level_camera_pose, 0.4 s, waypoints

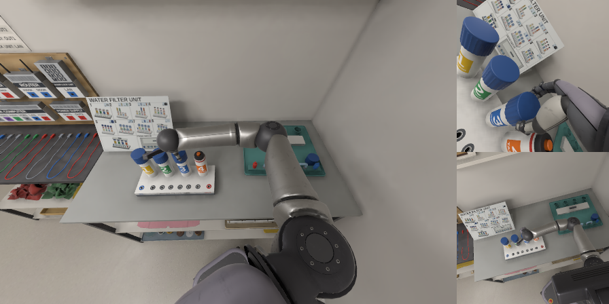R -210 506 394, 0 100 0, -25 0 97, 51, tips 9 7 104, 21 70 105, 6 71 105, -8 34 50. Base. Head -31 52. Camera 702, 0 78 62, 100 0 0
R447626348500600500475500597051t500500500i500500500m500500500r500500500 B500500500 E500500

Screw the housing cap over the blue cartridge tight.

R448626349500600500491500600036t508514499i498493499m499493499r500501498 E499500
